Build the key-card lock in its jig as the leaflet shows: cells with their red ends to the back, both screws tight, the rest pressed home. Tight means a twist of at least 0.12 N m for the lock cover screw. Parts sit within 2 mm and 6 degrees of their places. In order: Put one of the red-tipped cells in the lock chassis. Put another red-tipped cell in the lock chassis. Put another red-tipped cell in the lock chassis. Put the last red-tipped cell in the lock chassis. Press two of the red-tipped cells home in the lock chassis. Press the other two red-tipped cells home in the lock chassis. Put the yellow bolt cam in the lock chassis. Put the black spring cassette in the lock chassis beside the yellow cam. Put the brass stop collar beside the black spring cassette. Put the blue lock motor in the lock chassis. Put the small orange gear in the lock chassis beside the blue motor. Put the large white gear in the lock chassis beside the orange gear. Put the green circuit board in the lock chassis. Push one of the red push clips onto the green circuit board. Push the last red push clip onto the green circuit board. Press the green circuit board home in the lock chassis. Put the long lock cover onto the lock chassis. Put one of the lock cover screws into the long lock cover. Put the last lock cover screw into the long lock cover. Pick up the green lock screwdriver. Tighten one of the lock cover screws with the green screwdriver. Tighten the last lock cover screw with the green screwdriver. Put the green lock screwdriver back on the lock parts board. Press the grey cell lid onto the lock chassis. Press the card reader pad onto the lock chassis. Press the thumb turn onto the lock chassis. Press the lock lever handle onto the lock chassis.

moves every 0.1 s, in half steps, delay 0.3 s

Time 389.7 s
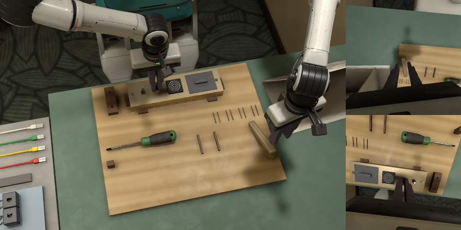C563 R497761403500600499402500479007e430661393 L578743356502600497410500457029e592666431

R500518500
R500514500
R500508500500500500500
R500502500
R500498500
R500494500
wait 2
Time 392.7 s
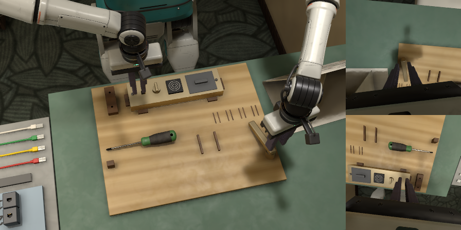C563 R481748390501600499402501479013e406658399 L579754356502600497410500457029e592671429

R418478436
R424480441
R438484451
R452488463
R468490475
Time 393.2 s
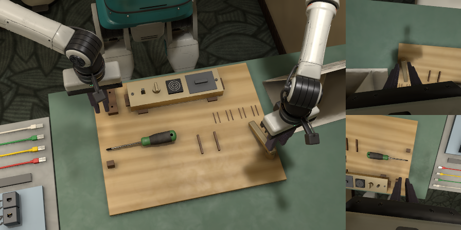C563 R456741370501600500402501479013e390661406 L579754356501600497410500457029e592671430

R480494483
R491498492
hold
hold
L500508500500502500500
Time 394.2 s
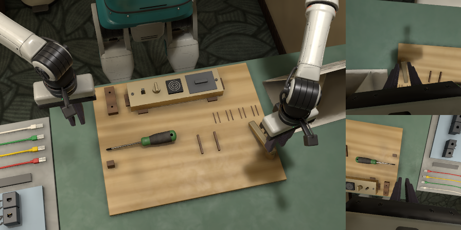C563 R448739364501600499402500479013e386663408 L579758356502600497409500458029e593672429

L500522500
L500516500
L500508500
L500506500
hold
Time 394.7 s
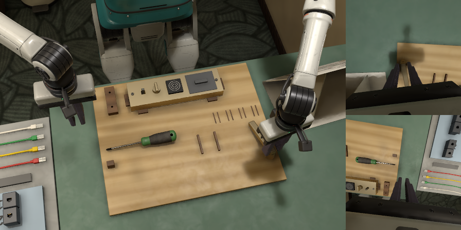C563 R448739364501600499402500479013e386663408 L579765356501600497408500460029e593676428

hold
hold
L500500500500500500481
hold
hold
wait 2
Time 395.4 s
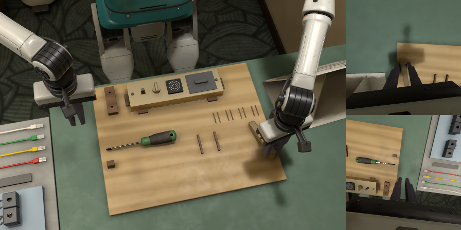C563 R448739364501600499402500479013e386663408 L579766356501600497408500460023e593676428

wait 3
L500496500
L498492501
L494486502
L487482506
L471480516503502501500e497478503
L451480524505504503500e492474503
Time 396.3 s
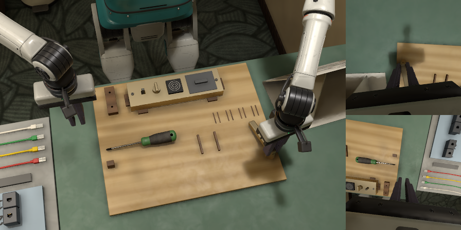C563 R448739364501600499402500479013e386663408 L578764356502600497408500460019e593675428

L428480536507506502500
L412482546507506502500
L404484548507506502500
L402484549508506504500
L402484549508506504500
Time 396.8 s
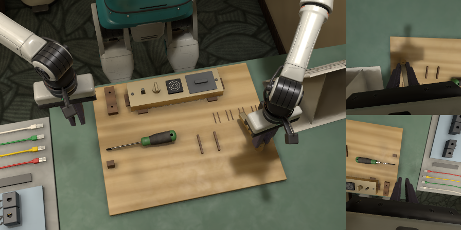C563 R448739364501600499402500479013e386663408 L563759364500600500407500463019e591669429

L404484548509506503500
L402484549509506503500
L403486551508506504500e460482486
L405484550508506504500e456482487
L405482550508506504500
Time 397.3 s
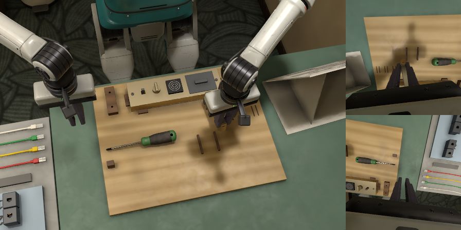C563 R448739364500600499402500479013e386663408 L538755375498600507405501468019e583664426

L403484551509506503500
L402484549509506501500
L404486548507506502500
L406486548508506504500
L417488542508506504500
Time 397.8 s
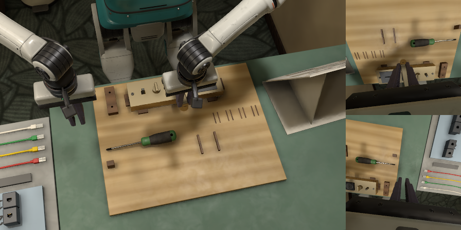C563 R448739364500600499402500479013e386663408 L512751389497599514404500474019e569660422

L433492535505504503500
L456500525504502501500
L473506513503502501500
L489510506
L498510501
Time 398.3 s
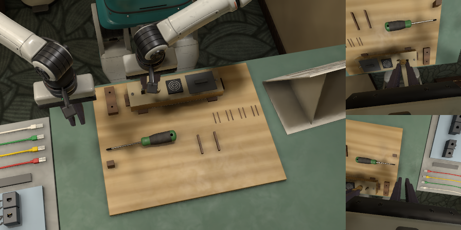C563 R448739364500600499402500479013e386663408 L490749400496598519402500479019e556660419

L500508500
L500506500
L500502500
hold
hold
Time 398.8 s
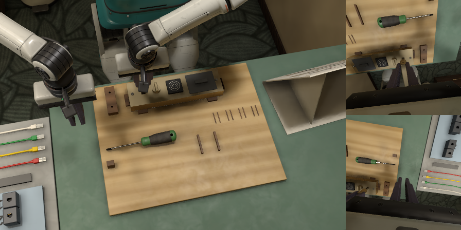C563 R448739364501600499402500479013e386663408 L487751401496598520402500479019e555662419

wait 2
L500500500
hold
L500504500
L500506500
L500510500
L500512500
L500510500
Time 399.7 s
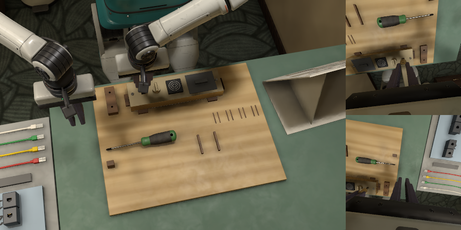C563 R448739364501600499402500479013e386663408 L487752401496598520402500479019e554662418

L500506500
hold
hold
hold
L500502500
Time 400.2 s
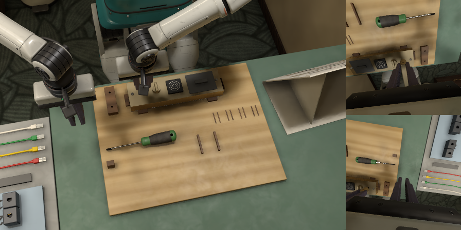C563 R448739364501600499402500479013e386663408 L487754401496598520402500479019e554663418

L500504500
L500508500
L500512500
L500514500
L500514500
L500514500
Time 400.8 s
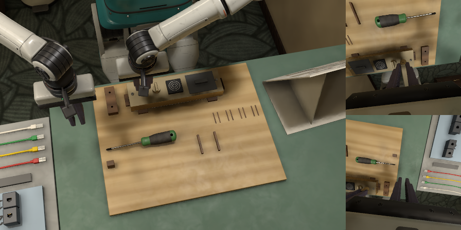C563 R448739364501600499402500479013e386663408 L487756401496598520402500479019e554664418

L500518500
L500520500
L500520500
hold
hold
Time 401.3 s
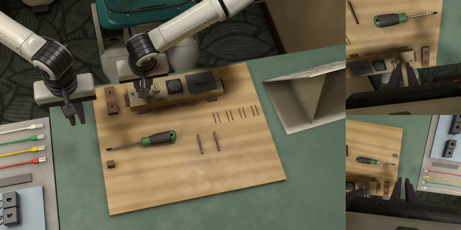C563 R448739364501600499402500479013e386663408 L487758401496598520402500479019e554665417

L500518500
L500514500
L500508500
L500502500
L500498500
L500496500
L500494500
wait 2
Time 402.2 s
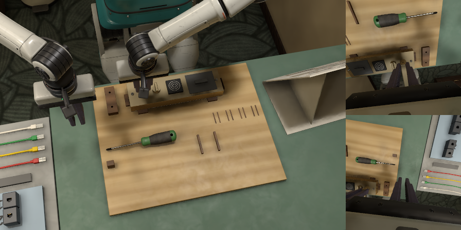C563 R448739364501600499402500479013e386663408 L487758401496598520402500479019e554665417

L500498500
L500500500500500500510
L500500500500500500506
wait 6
R500500500500500500540 L500490500
R500500500500500500540 L501478502
R500500500500500500540 L507462502
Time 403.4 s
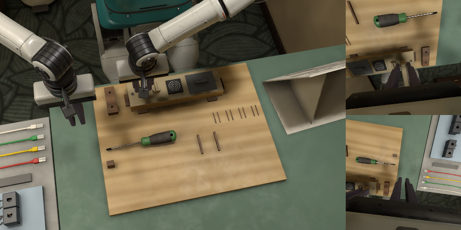C563 R448739364501600499402500479013e386663408 L487758401496598520402500479025e554665417

R500500500500500500540 L516452503
R500500500500500500540 L537452509497500499500e534458520
R500500500500500500540 L559460514496500499540
R500500500500500500540 L582468519493500498540
R500500500500500500540 L598474522493500498540
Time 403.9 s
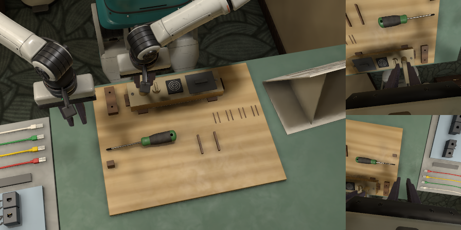C563 R448739364501600499402500479043e386663408 L490749402496598520402500479025e559658420

R500500500500500500540 L605476524493500498540
R500500500498500501535 L607478526493500498540
L608478528492500496540
L609478525492500496540
L609478525492500496540e584496582
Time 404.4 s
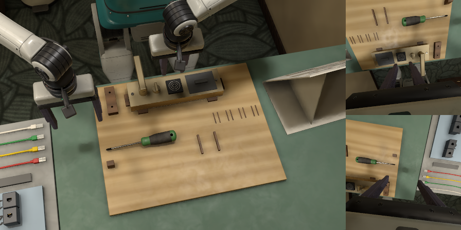C563 R447739364501600499402501479124e386663408 L514741408496599512402499479062e583650434

L607478526494500496540e579502586
L603476525494500496524e575514587
L598478522495500497500e566522586
L584484519495500497500
L564488515497500497500
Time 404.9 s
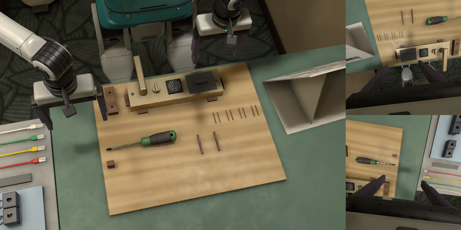C563 R447739364501600499402500479128e386663408 L546734416498600504402499479105e606651457

R500500500 L543490509499500496500
L527494506499500496500
L513498502499500498500
hold
hold
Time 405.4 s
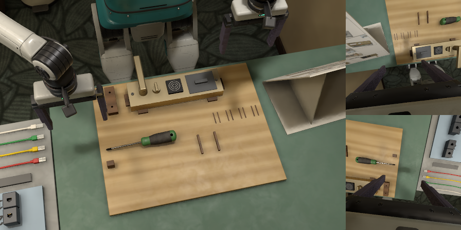C563 R447739364501600499402500479128e386663408 L561730420500600500402499479128e616656471

hold
hold
hold
hold
hold
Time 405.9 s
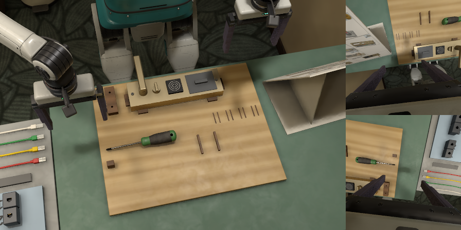C563 R448739364500600499402500479128e386663408 L562730420500600500402500479128e616657471

hold
hold
hold
hold
hold
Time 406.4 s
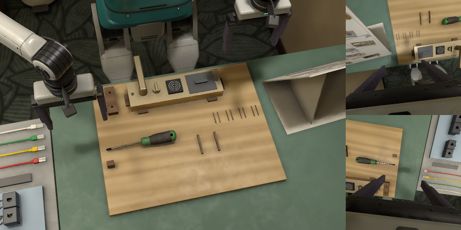C563 R448739364500600499402500479128e386663408 L562730420500600500402500479128e616657471

hold
hold
hold
hold
hold
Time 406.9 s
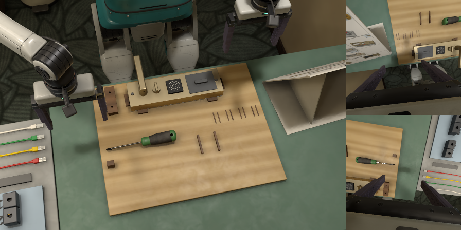C563 R448739364500600499402500479128e386663408 L562730420500600500402500479128e616657471

done
